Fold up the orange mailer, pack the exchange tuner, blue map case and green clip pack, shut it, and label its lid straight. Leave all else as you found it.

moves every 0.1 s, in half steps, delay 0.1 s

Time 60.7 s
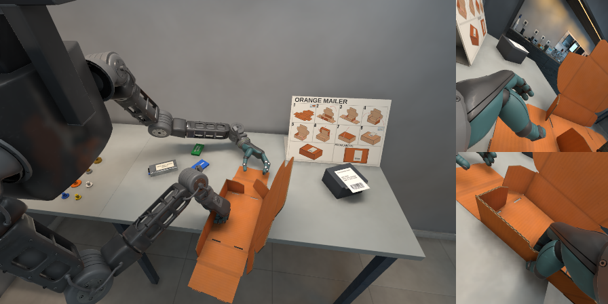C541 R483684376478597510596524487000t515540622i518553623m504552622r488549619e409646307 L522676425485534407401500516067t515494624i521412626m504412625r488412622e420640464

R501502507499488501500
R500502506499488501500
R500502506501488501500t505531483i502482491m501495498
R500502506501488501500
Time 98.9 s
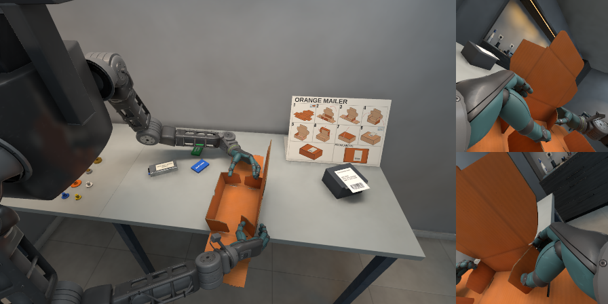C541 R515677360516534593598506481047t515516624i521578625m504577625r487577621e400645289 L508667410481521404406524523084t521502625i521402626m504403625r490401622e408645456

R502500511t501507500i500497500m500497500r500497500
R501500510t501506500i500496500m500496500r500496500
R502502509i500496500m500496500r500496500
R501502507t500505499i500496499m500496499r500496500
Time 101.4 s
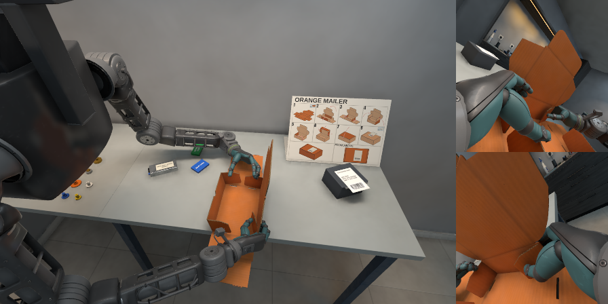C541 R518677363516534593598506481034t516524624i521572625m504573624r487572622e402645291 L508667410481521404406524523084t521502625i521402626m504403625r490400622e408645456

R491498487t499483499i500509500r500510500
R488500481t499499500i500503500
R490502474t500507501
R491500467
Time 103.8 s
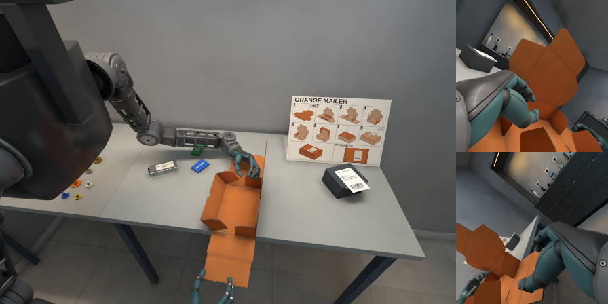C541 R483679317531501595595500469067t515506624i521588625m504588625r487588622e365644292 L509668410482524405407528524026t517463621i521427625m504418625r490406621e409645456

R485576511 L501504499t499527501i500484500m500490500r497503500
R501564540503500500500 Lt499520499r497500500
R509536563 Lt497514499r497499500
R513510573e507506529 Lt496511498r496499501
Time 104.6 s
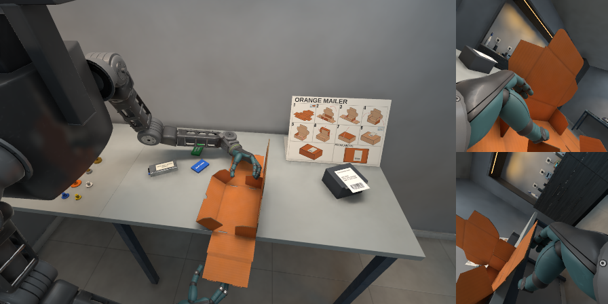C541 R481695327533493594594500467067t515506624i521588625m504588625r487588622e372648304 L509667410482524405407528524077t519500624i521408626m504408625r488407622e409645456

Lt491506499r497500500
R495500486t500491500i500508500m500508500r500509500 L493510498500500503500
R487500444t500482499i500515500m500518500r500518500 L496508498501500513500t490504498
R478490411497498500500 L500504497503500521500
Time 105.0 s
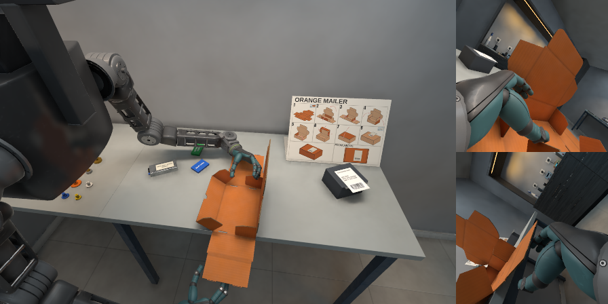C541 R481695325533493594594500467077t515501625i521593626m504592625r487593622e372647302 L509667410482524405407527524078t517501625i521408626m504408625r487407622e409645457

R473456418487494504500i500509498 L502500496505500526500t493503498
R470422446479488506500 L502498496505500526500t497501499r496500499
R469400472473484509500i500503499e423452414 L503498497505500526500t503496501
R476396495470484509500e433442404 L504498499505500528500t506495502
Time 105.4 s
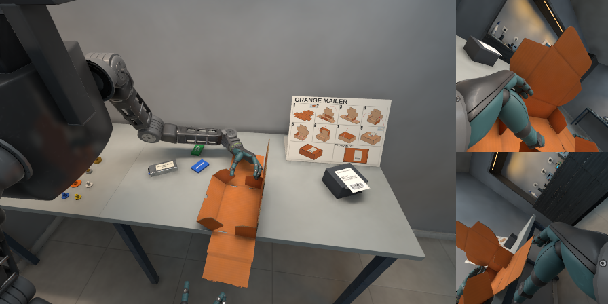C541 R475687312529502596596500471096t515488623i521602625m504606625r487606622e363644292 L510665409479524405404513525081t509504623i521408626m504408625r489407622e409644460

R486404529468486510500r500501500 L506498497505498528500
R494422558470488514500 L504498499506498527500
R500440571474490513500 L503500500505500526500r495498501
R506454571477492513500 L504502499502500523500
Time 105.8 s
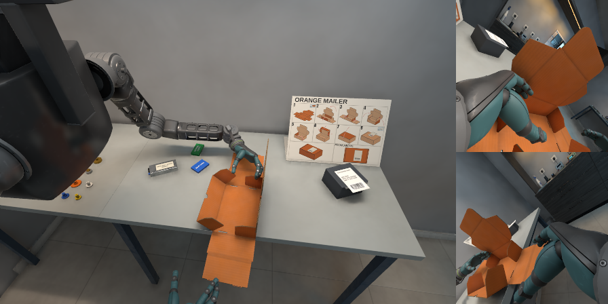C541 R471667319516528595598505482096t515488623i521605624m504606625r487607622e354628266 L511663409475524406403494525076t514499625i521408626m504408625r489408621e411641465

R506462571478492512500 L503504500504500519500
R503466565483492511500e548482455 Lm499500500r494498500
R505468561484494509500e522526515 Lr494497500
R505472564483496511500 Lm499499500
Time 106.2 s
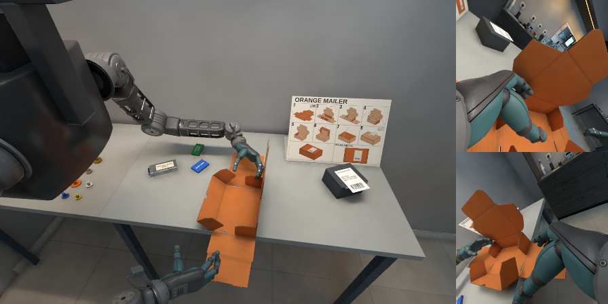C541 R472660331508542591599510486096t515488623i521605624m504606625r487607622e363623254 L512662409473523407404486524076t515499625i521408626m504408626r489409622e412640467

R507472575474496510500 L496510498
R511474588466496510500 Lr493497500
R512484595462498506500
R512498590462500500500 Lm501499499r493496500
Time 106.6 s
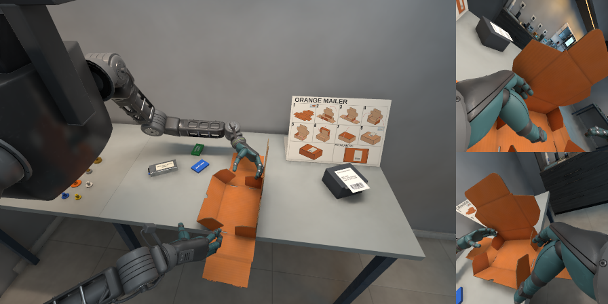C541 R474654349501560580598515487096t515488623i521606624m504606625r487607622e372639273 L512662409473524407404486524076t515499625i521408626m503408626r488408622e412641467

R511508585462500497500
R512514584461502496500 Lr493496499
R512514584459502494500
R511514585461502496500e568518579
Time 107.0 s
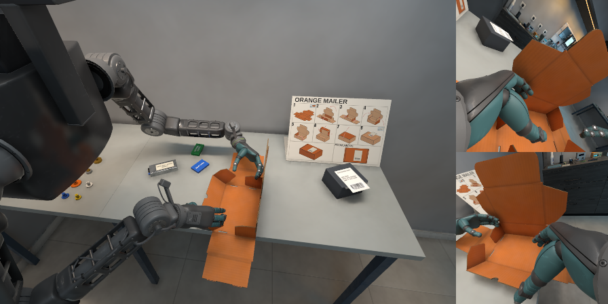C541 R477657367503580561598510482096t515488623i521606624m504606625r487607622e383647293 L512662409473524407404486524076t515499625i521408626m504408625r488408622e412641467

R511518585461502496500e587506559 Lm500498500
R511528580462500494500e584500553 Lr493496500
R508556555473500495500e544498536
R500588527487500498500e505500512
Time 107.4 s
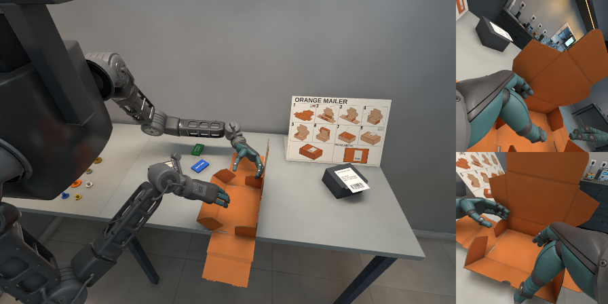C541 R480662384507593537598501480096t515488623i521606624m504606625r487607622e398648304 L512662409473524407404486524076t515499625i521408626m504407625r488408622e412640466

R497596506
R499584499 L496512498500500506500
R500560497500500500500 Lr493496499
R497542497t500504501i500496501m500495500r500495500
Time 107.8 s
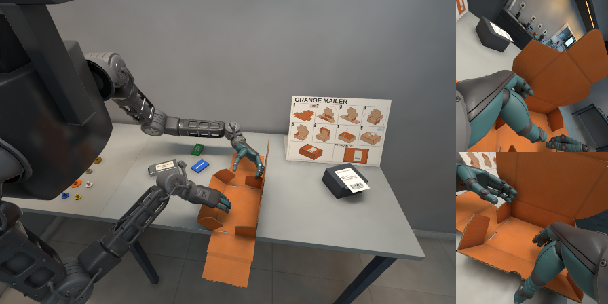C541 R480680385507594534598500480096t515488623i521606624m504606625r487607622e396648303 L512662409473523407404486524077t515499625i521408626m504407625r488407622e412640467

R500522497t500511503m500498500 Lm501500501
R501512499t500522504i500491503m500495501r500493500
R503510497501500504500t501534502i500487503m500492501r500493501
R506508497502500509500t502547497i499479502m500487501
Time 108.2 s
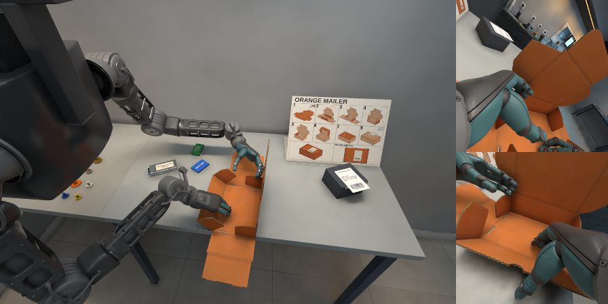C541 R481683385508594533598499479084t515500626i521596627m504602625r488605621e395648303 L512662409473523407404486524077t515499625i521408626m505407626r488407621e412640466

R506506497502500514500t502536495 Lr492496500
R507506496502500517500t502529490i500482498m500476498r500491501 Lm499500500
R507506496504500519500t500515491i500483493m500479497r500479501
R507506496505498517500t500509494i500484493m500480497r499478502 Lm499500499
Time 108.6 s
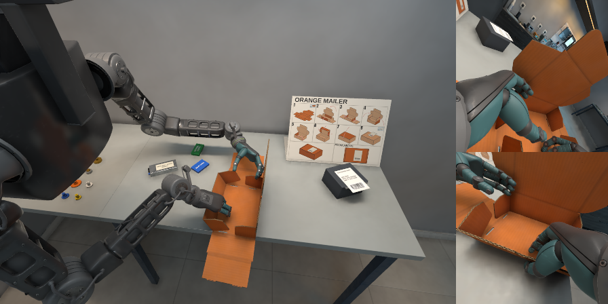C541 R483682385502594534598505479020t518542621i520572628m504582625r489599621e398648304 L512662409473523407404486524076t515499625i521408626m504407626r487407622e412640466

R504506499504498516500t499499500i500497498m500494500r499481502
R501508499505500514500t498489503i501507502m500499501r499484501 L496512498
R500508497505500514500t498469504i501524503m500516502r499496500e520496495
R500510497505500514500t499483502i501509501m500503501r499489500e526494490 Lr493496500
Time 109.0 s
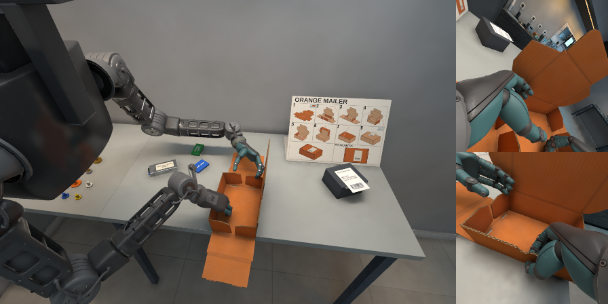C541 R485681385496594535597511480017t516536622i520565624m504571624r489588622e401648305 L512662409473523407404486524076t515499625i521408626m504408625r487407622e412640466

R500510497504500513500t500476500i500514500m500511500r498498500e521496494
R500510497502500511500t500489500i500502500m500501500r498493500
R500510497502500511500t500489499i500504500m500504500r498497500
R500508497502500511500t500497500r498495501e517494495 Lm501499500
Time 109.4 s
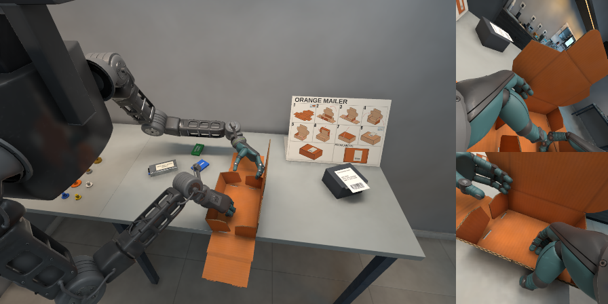C541 R486681384491593537596518480060t515507624i521582625m504582625r489582621e406647304 L512662409473523407404486524076t515499625i521408626m504408625r487407622e412641467

R502508496502502511500t501517499i500493499m500496499r499494501e519494494
R502510496502502511500t502535496i499483498m500491499r499495501
R502510496502500511500t504547488i499476495m500488497 Lm500498500
R499510496502500511500t503532491i500484497
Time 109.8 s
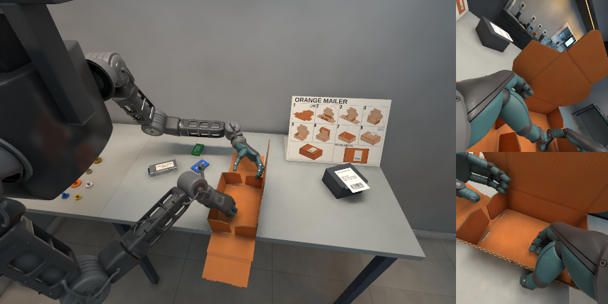C541 R488681384486592538595523480032t516526623i520570624m504576624r488578621e409646304 L512662409473523407404486524076t515499625i521408626m504408625r487407622e412640466

R502510496502502511500t502522493i500488498m500489499r499492501e513496499 Lr494495499
R507510493504502510500t501512497i500498501m500494501r499488501e519494494
R509510492t500503500i500505502m500498502e514496492 Lr494496499
Rt500498501i500509503m500503502
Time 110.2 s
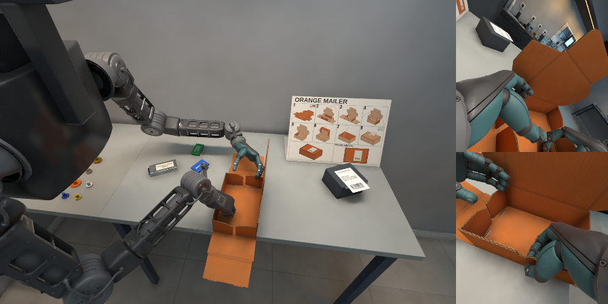C541 R488681384481590539594528481012t516534622i520556622m504565623r488568621e412645303 L512662409473523407404486524077t515499625i521408626m504406625r487405621e412640466

Rt500496501i500508502m500504501 Lm500501500r494498500
Rt500496500i500506501
Rt500496501i501504501 Lt500502500i500497500m500498500r494496500
Rt500496501i501503501m500502501 L490516498499502496500
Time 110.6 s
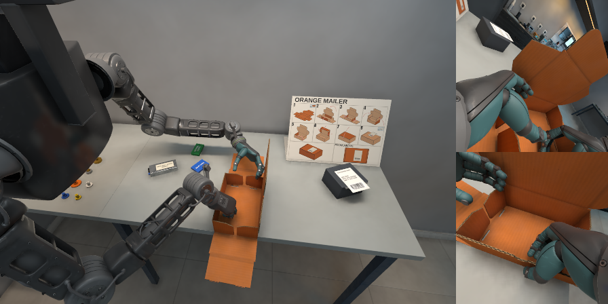C541 R489682384481590539594529481026t515527623i520566625m504569625r488564621e412645303 L512662409473523407404486524076t515499625i521408626m504407625r487406621e412641466

R497504497500500503500t500497501 L486520499498502483500m500497500r494495500
Rt500498500i500502500 L486522499497500476500
L484522501497500476500m500501500
Rt500499500 L486522499497500479500m500501500
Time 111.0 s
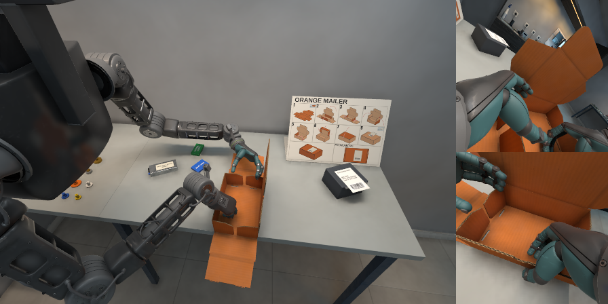C541 R489682384480590539594529480032t515523624i521569625m504569625r488564621e412645303 L510663409476525406403501525081t514501625i521405626m504404625r487403622e409643463

L492520500498500480500r494499499
L493520498498500483500
L494520500498500483500r495501500
L493520501498500483500r495501500
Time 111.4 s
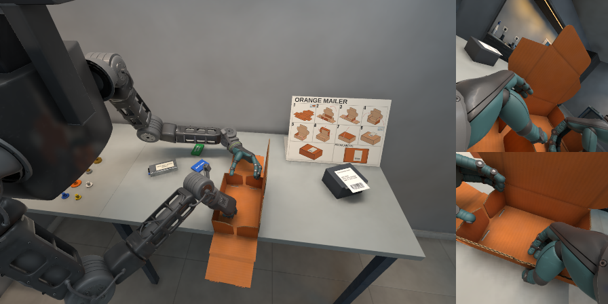C541 R489682384480590539594529480033t515522624i521570625m504569625r488564621e412645303 L509666409480526406405518525081t515501625i521405626m504405625r487402621e408644458

L493520501498500483500r495502500
L493522498498500483500t499497500i500501500m500501500r499502500
Rt500499500m500502500 L492522500498500483500t496492500i500505500m500503500r501502501
R496502498t500497500i500504500m500505500r500506501 L492520500500500489500t493489500i500508501m500504500
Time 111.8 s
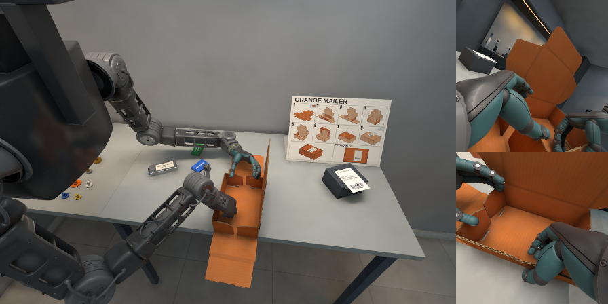C541 R489682384480590539594529480033t515522624i521570625m504569625r488563621e412645303 L509668410484527405409532524074t524495625i521406626m504406625r486403621e409645455

R496498498t500491501i500510501m500511501r500515501 Lt491497500i500505500m500502500
R496496498t500488500i500514500m500514501r500521501 Lt491505500i500501500r500502500
R500496497t500490500i500511500m500514501r500519501 Lt490508500i500497500m500499500
R500496497t500494500m500512500r500516500 Lt490510500i500496500m500498500
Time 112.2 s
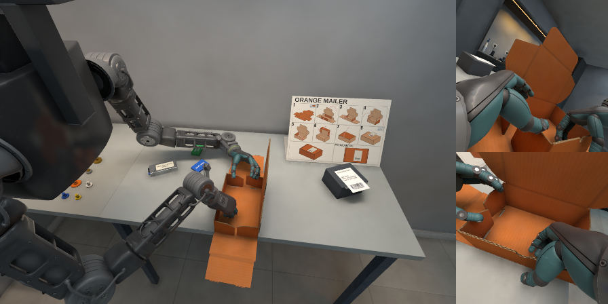C541 R488681384480590539593530480053t515512624i521581626m504579625r488574621e413645303 L508668410485528405410535525061t525487626i521411626m504409625r488403621e409645455

R499498499m500509500r499515500 Lt490510499
R499498499i500501500m500507500r499514500 Lt490510499i500498499
R499496499r499512500 Lt490510499m500499500
Rm499500500r499510500 Lt490511499i500498500
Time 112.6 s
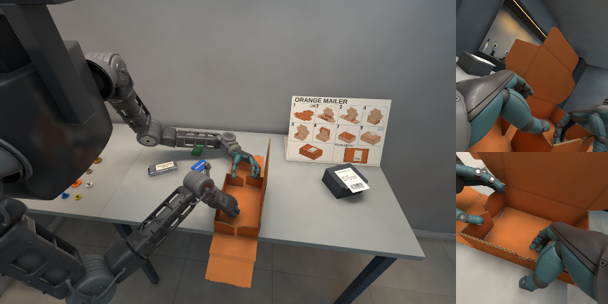C541 R489680384480590539593530480064t515508625i521585626m504590625r488586621e413645303 L509668410485527405410535525066t525489626i521408626m504407625r488404621e409645455

Rm500496500
Rr499504500 L493512498499500499500
Rr499503500
Rr499502500
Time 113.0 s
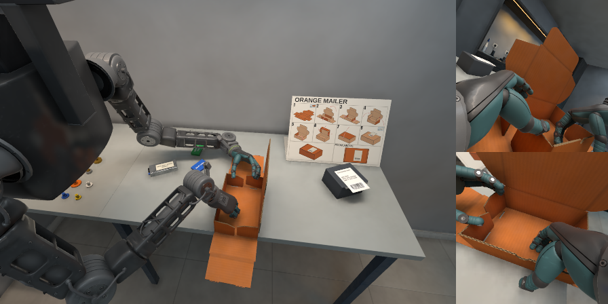C541 R489680384480590539593530480063t515508625i521585626m504587625r488591621e413645303 L509668410485527405410535524068t525489626i521406626m504406625r488404621e409645455

R496496498500500500500t500497500i500503500m500502500r499504500 Lt490511499m500499500
R493460498499500496500r499503501
R489416500499498490500r500500501e528488477
R485394492502498487500r501496500e533484464
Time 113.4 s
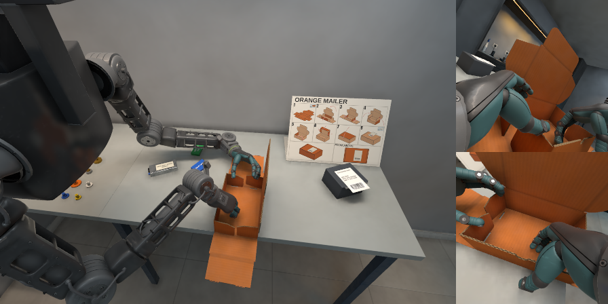C541 R488674384482590539594527480067t515506625i521588626m504588625r487594622e415644302 L509668410485527405410535524069t525490626i521406626m504406625r488404621e409645455

R484400477508498488500r501495500e520486454
R476434454519500491500e480494431
R475470425531502493500e439498404
R471492410538502494500
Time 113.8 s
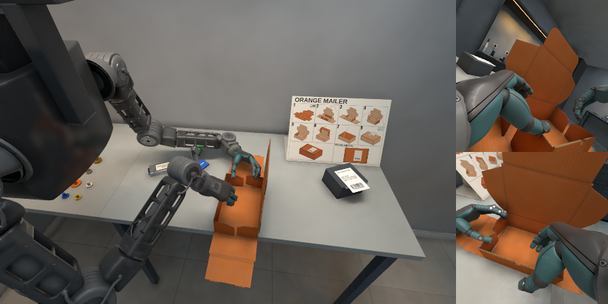C541 R485656377490588547596520483068t515505625i521588626m504588625r488589622e411642287 L509668410485527405410535524070t525491625i521406626m504406625r488404621e409645455

R471496410538502494500
R472494411537502493500
R472496411539502492500
R472500408539502492500
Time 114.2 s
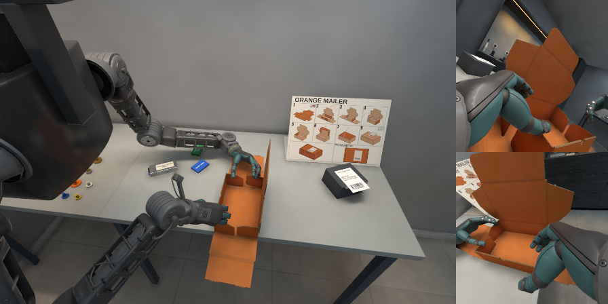C541 R479654359495572569597519487068t515505625i521588626m504588625r488589622e390636266 L509668410485527405410535524070t526491625i521406626m504406625r488404621e409645455

R475508408539504492500e420420399
R481522403536506489500e445400396
R485534402533506486500
R490532419526506487500
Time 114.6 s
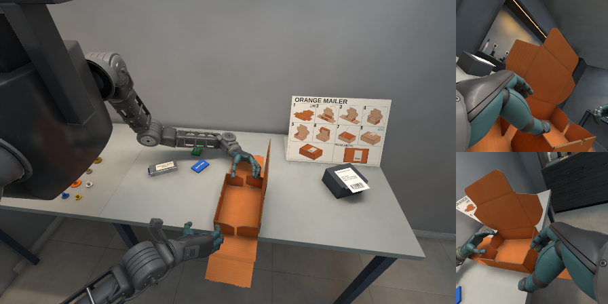C541 R475655343501554584598515489068t515505625i521588626m504588625r488589622e378623250 L509668410485527405410535524070t526491625i521406626m504406625r488404621e409645455

R496524449519506491500
R498518466513504493500
R499518463510504493500
R499518455509506495500
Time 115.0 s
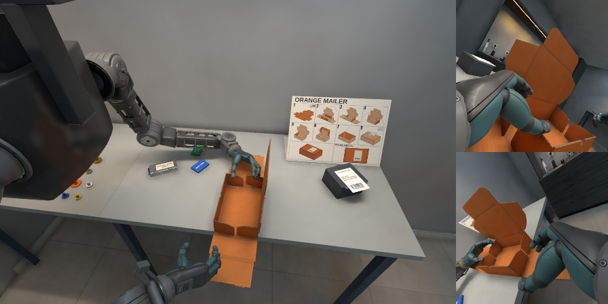C541 R474661330508540591599509488068t515505625i521588626m504588625r488589622e387600234 L509668410485527405410535524070t526491625i521406626m504406625r488404621e409645455

R493522454512506495500
R491536440520506489500
R492552420527508485500
R494572429533510486500
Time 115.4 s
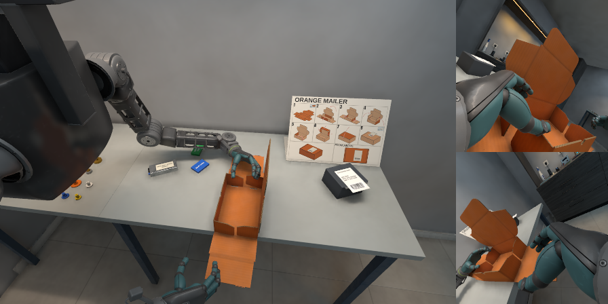C541 R474666318515529595599504483068t515505625i521588626m504588625r488589622e391597233 L509668410485527405410535524070t526491625i521406626m504406625r488404621e409645455

R503588453534514487500e510588543
R515602486532516490500
R519608509529516493500
R520592536524514494500
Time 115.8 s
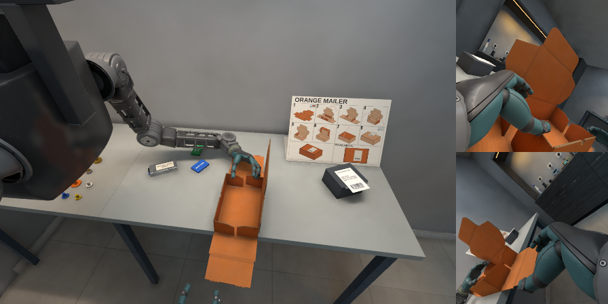C541 R477684310526504597597500474068t515505625i521588626m504588625r488589622e395618245 L509668410485527405410535524070t526491625i521406626m504406625r488404621e409645455

R520566557517512495500
R520534574509508498500
R515510578
R507500551
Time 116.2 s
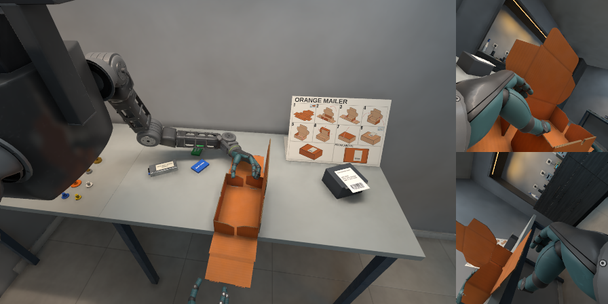C541 R482695323532492594595500468068t515505625i521588626m504588625r488589622e399631259 L509668410485527405410535524070t526491625i521406626m504406625r488404621e409645455

hold
hold
R497500497
R497498500499500501500
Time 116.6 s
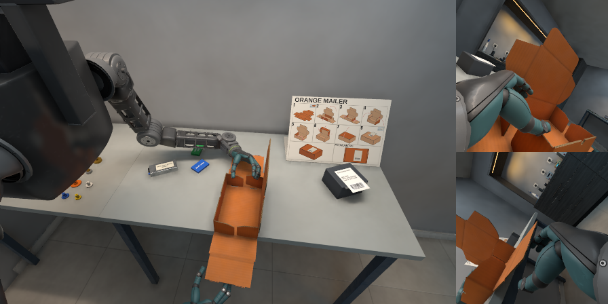C541 R483695327532493594595500468068t515505625i521588626m504588625r488589622e399631260 L509668410485527405410535524070t526491625i521406626m504406625r488404621e409645455

R497484497492494500500
R497470494486488497500
R500468489479482495500
R500474489475476496500
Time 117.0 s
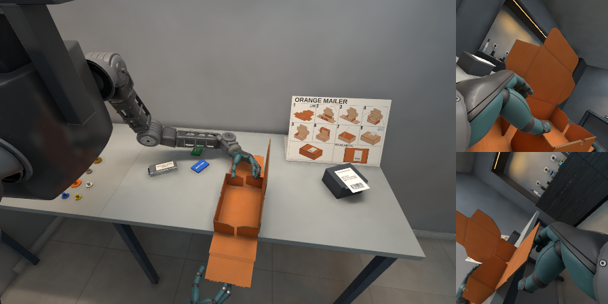C541 R483692327528498596596497472068t515505625i521588626m504588625r488589622e399628256 L509668410485527405410535524070t526491625i521406626m504406625r488404621e409645455

R500476489472474496500
R502476490472474493500
R502478490472474493500
R503478492472474490500
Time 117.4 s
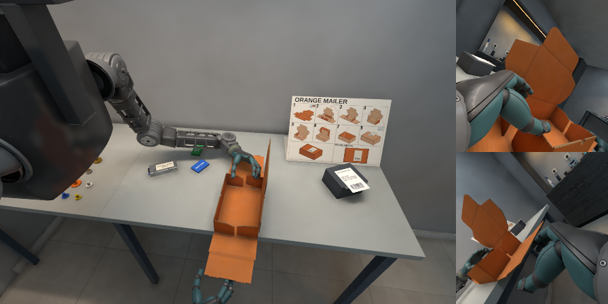C541 R483687325511516598599490490068t515505625i521588626m504588625r488589622e402619248 L509668410485527405410535524070t526491625i521406626m504406625r488404621e409645455

R502476493472476488500
R503472497475476485500
R503472497477474484500
R504472499477474481500
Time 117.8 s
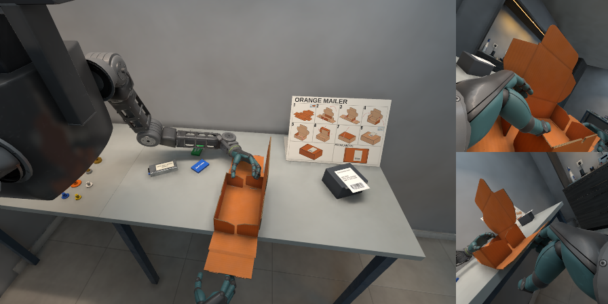C541 R483682323495537593597481513068t515505625i521588626m504588625r488589622e408608242 L509668410485527405410535524070t526491625i521406626m504406625r488404621e409645455

R504472502478476479500
R504472504481476477500
R505470509484476474500i500500499
R507470510484478474500
